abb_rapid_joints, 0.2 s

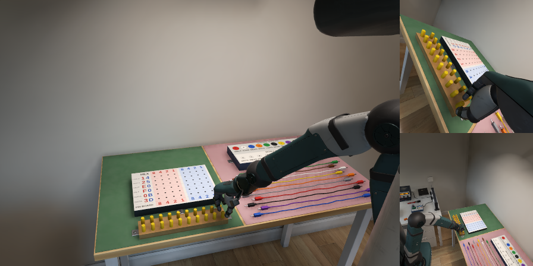R joints -36 9 129 4 0, 427 289 47, 0 0 -100, 81 59 0, 10, tips 15 29 124, 15 64 125, 6 44 75. Torso joints 488. Camera -274 411 692, 89 -5 -45, -4 -100 3
MoveAbsJ [-36.4,9.4,129.5,4.1,0.0], vmax, fine, tool0;
g_MoveTo 10.3;
Set_thumb [14.9,28.7,124.3];
Set_index [15.4,64.3,125.3];
Set_middle [6.4,43.6,74.6];
Set_torso [488.0];

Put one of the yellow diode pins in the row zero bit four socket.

MoveAbsJ [-36.4,9.5,129.5,3.9,0.0], vmax, fine, tool0;
g_MoveTo 10.1;
Set_index [15.4,64.6,125.1];
Set_middle [6.3,43.5,74.6];
